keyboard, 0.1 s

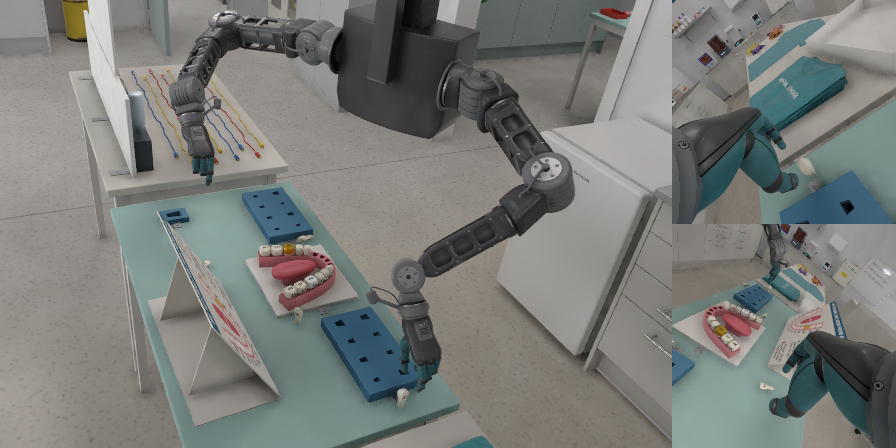R -275 844 1458, 0 100 0, 42 0 -91, 28, tips 15 17 124, 15 77 125, 6 44 74, -10 40 65. L 255 989 925, 0 100 0, -42 0 91, 26, tips 15 -18 124, 15 -76 125, 6 -43 75, -10 -40 66. Base. Camera 1082, 5 55 83, 100 -9 0

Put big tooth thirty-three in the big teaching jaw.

R> x1 L> a4 f9 s2 x7 middle 0 0 -1 ring 0 0 -1
